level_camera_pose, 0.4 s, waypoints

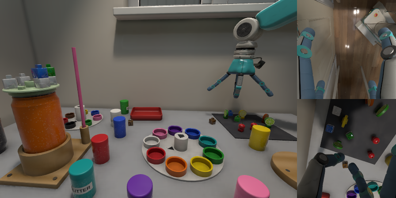R 327 121 489, 0 100 2, -49 1 -87, 14, tips 0 -14 123, 96 0 109, 0 13 123, -93 0 111. L -406 -107 -40, 0 100 0, 74 0 67, 126, tips 0 73 123, 73 0 123, 0 -73 123, -73 0 123. Base. Head -42 16. Camera 234, 0 28 96, 100 0 0
R582530372500600502451501413014t500500500i500500500m500500500r500500500 L398473240500600500574500567126t500500500i500500500m500500500r500500500 B500500500 E500500

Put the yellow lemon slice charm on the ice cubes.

R596544378501600501456501410014t500500501r498500498
